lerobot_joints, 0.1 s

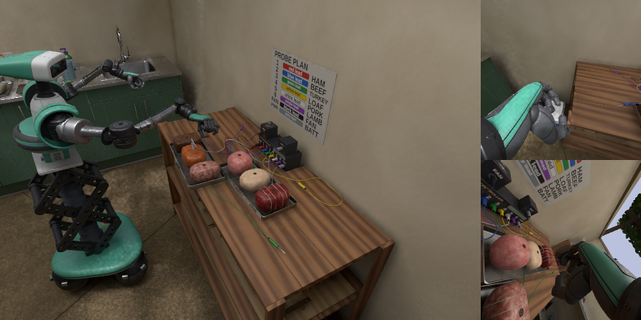R joints 99 57 -93 83 23 -96 65, 590 -516 215, -9 -62 -78, 62 -65 44, 12, tips 17 28 106, 17 66 108, 7 43 74, -10 40 66, -21 39 59. L joints 53 61 -27 117 64 -74 73, 538 210 244, 17 -57 -81, -94 -33 3, 11, tips 18 -29 106, 17 -66 108, 6 -44 74, -10 -40 66, -22 -40 59. Torso joints 264. Base. Camera -12 -1533 905, 50 65 -57, 79 -61 0
{"right_j1.pos": 98.5, "right_j2.pos": 57.1, "right_j3.pos": -92.9, "right_j4.pos": 82.8, "right_j5.pos": 22.7, "right_j6.pos": -96.3, "right_j7.pos": 64.9, "right_grip.pos": 12, "right_thumb_x.pos": 17.1, "right_thumb_y.pos": 28.0, "right_thumb_z.pos": 106.1, "right_index_x.pos": 17.4, "right_index_y.pos": 66.1, "right_index_z.pos": 107.6, "right_middle_x.pos": 6.5, "right_middle_y.pos": 43.4, "right_middle_z.pos": 73.7, "right_ring_x.pos": -9.5, "right_ring_y.pos": 40.4, "right_ring_z.pos": 65.6, "right_little_x.pos": -21.4, "right_little_y.pos": 39.4, "right_little_z.pos": 59.3, "left_j1.pos": 52.9, "left_j2.pos": 60.8, "left_j3.pos": -26.6, "left_j4.pos": 116.8, "left_j5.pos": 64.3, "left_j6.pos": -74.4, "left_j7.pos": 72.6, "left_grip.pos": 12, "left_thumb_x.pos": 17.5, "left_thumb_y.pos": -28.6, "left_thumb_z.pos": 106.1, "left_index_x.pos": 17.3, "left_index_y.pos": -65.9, "left_index_z.pos": 108.2, "left_middle_x.pos": 6.3, "left_middle_y.pos": -43.5, "left_middle_z.pos": 73.9, "left_ring_x.pos": -9.7, "left_ring_y.pos": -40.1, "left_ring_z.pos": 65.7, "left_little_x.pos": -21.6, "left_little_y.pos": -39.6, "left_little_z.pos": 59.3, "t1.pos": 263.9, "forward.pos": 0.0, "left.pos": 0.0, "turn_left.pos": 0.0}

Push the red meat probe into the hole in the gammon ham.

{"right_j1.pos": 98.6, "right_j2.pos": 57.1, "right_j3.pos": -92.9, "right_j4.pos": 82.8, "right_j5.pos": 22.7, "right_j6.pos": -96.4, "right_j7.pos": 64.9, "right_grip.pos": 12, "right_thumb_x.pos": 23.6, "right_thumb_y.pos": 31.0, "right_thumb_z.pos": 107.6, "right_index_x.pos": 16.9, "right_index_y.pos": 70.5, "right_index_z.pos": 110.1, "right_middle_x.pos": 6.0, "right_middle_y.pos": 43.5, "right_middle_z.pos": 76.8, "right_ring_x.pos": -9.5, "right_ring_y.pos": 40.5, "right_ring_z.pos": 66.6, "right_little_x.pos": -20.9, "right_little_y.pos": 39.7, "right_little_z.pos": 58.5, "left_j1.pos": 52.9, "left_j2.pos": 60.8, "left_j3.pos": -26.6, "left_j4.pos": 116.8, "left_j5.pos": 64.3, "left_j6.pos": -74.4, "left_j7.pos": 72.5, "left_grip.pos": 12, "left_thumb_x.pos": 17.5, "left_thumb_y.pos": -28.7, "left_thumb_z.pos": 106.1, "left_index_x.pos": 17.1, "left_index_y.pos": -65.7, "left_index_z.pos": 108.1, "left_middle_x.pos": 6.2, "left_middle_y.pos": -43.9, "left_middle_z.pos": 73.8, "left_ring_x.pos": -9.7, "left_ring_y.pos": -40.1, "left_ring_z.pos": 65.7, "left_little_x.pos": -21.4, "left_little_y.pos": -39.4, "left_little_z.pos": 58.9, "t1.pos": 263.9, "forward.pos": -0.1, "left.pos": 0.1, "turn_left.pos": 0.0}
